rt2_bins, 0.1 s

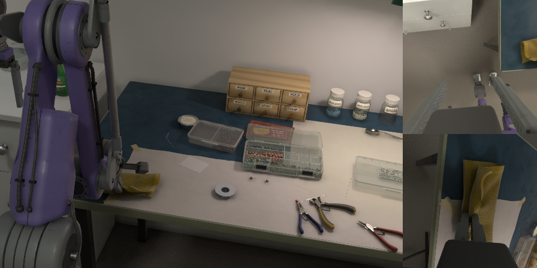R 405 -148 29, 57 5 -82, 82 8 57, 4. L 427 151 230, 0 0 -100, 0 -100 0, 80. Camera -555 -506 838, 84 13 -53, 18 -98 5

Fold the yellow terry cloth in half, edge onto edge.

0 128 128 128 128 128 128 205 128 128 128 128 128 128 0
